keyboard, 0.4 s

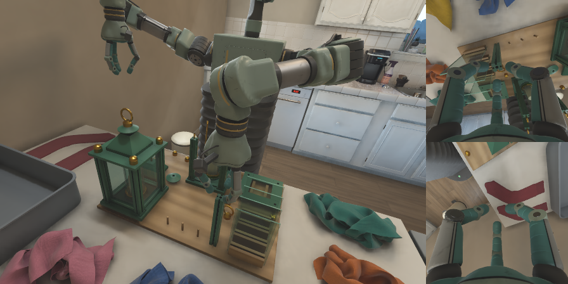R -307 169 753, 0 100 0, -98 0 -22, 34, tips 0 -25 146, 22 13 146, -22 13 146. L 51 323 351, 1 100 0, -100 1 10, 35, tips 0 26 147, 22 -12 146, -21 -12 146. Base. Camera 530, 5 50 87, 100 -9 0

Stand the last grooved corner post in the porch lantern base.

L> f34 e1 j1
